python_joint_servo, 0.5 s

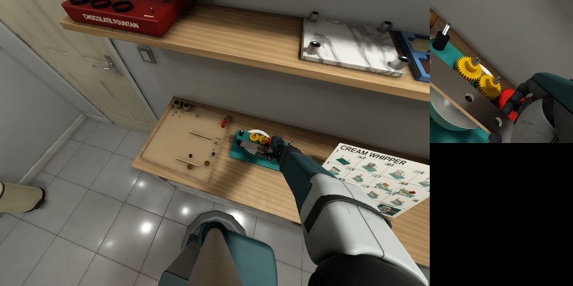R joints -86 29 111 4 -2, 87 566 154, 2 0 -100, 5 100 0, 18, tips 17 24 107, 17 68 107, 6 45 63. Torso joints 704. Base. Head 107 63. Camera -79 233 776, -14 43 -89, 95 30 0
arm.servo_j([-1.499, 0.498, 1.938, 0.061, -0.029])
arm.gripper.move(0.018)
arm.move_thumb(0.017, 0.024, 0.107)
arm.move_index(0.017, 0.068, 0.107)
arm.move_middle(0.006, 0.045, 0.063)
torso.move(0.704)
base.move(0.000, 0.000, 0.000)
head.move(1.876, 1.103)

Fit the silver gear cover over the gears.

arm.servo_j([-1.547, 0.565, 1.677, 0.250, -0.022])
arm.gripper.move(0.002)
arm.move_thumb(0.018, 0.041, 0.100)
arm.move_index(0.020, 0.052, 0.100)
head.move(1.874, 1.103)
